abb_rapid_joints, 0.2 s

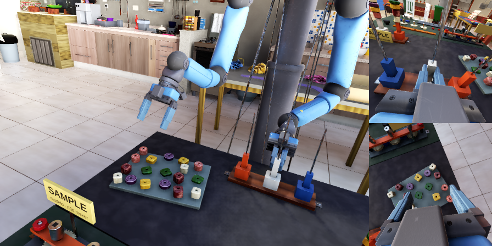R joints 0 17 99 0 -81 0, 651 -216 188, 58 0 -82, 0 -100 0, 94. L joints -22 -23 103 -71 -31 79, 473 174 94, 94 15 -31, 15 -99 0, 17. Torso joints 698. Base. Camera 1190 279 536, -75 -50 -43, -58 81 6
T_ROB_R: MoveAbsJ [0.0,16.8,99.0,0.2,-80.6,0.1], vmax, fine, tool0;
T_ROB_R: g_MoveTo 94.0;
T_ROB_L: MoveAbsJ [-21.8,-23.2,103.4,-71.0,-30.8,78.8], vmax, fine, tool0;
T_ROB_L: g_MoveTo 16.8;
Set_torso [698.4];
Set_base [0.0,0.0,0.0];

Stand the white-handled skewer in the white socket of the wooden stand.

T_ROB_R: MoveAbsJ [0.0,16.8,99.1,0.1,-80.6,0.1], vmax, fine, tool0;
T_ROB_L: MoveAbsJ [-21.9,-22.6,100.2,-75.0,-30.3,83.3], vmax, fine, tool0;
T_ROB_L: g_MoveTo 0.0;
Set_base [-0.1,0.2,0.0];
